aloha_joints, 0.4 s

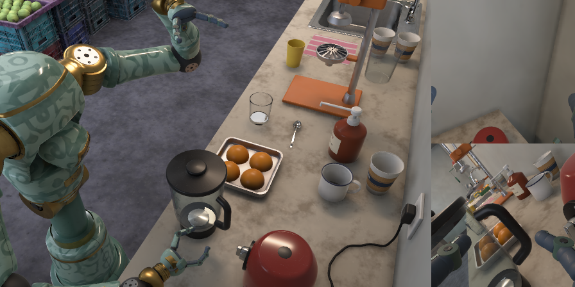R joints 18 26 -27 95 -68 44 -133, 414 -14 178, 34 94 0, 77 -28 -58, 42, tips 0 -27 96, 0 26 97. L joints 66 54 -1 132 -103 77 -63, 340 170 560, 83 -55 -7, -55 -83 -3, 83, tips 0 50 96, 0 -49 97. Torso joints 540. Camera 633 -431 908, -29 67 -69, 91 41 1
[1.161, 0.941, -0.026, 2.302, -1.797, 1.349, -1.093, 1.00, 0.000, 0.050, 0.096, 0.000, -0.049, 0.097, 0.320, 0.453, -0.466, 1.655, -1.186, 0.771, -2.315, 0.51, 0.000, -0.027, 0.096, 0.000, 0.026, 0.097, 0.540]

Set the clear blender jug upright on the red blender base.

[1.160, 0.941, -0.026, 2.302, -1.797, 1.349, -1.093, 1.00, 0.000, 0.050, 0.096, 0.000, -0.049, 0.097, 0.315, 0.254, -0.539, 1.457, -1.227, 0.698, -2.430, 0.51, 0.000, -0.027, 0.096, 0.000, 0.027, 0.097, 0.540]
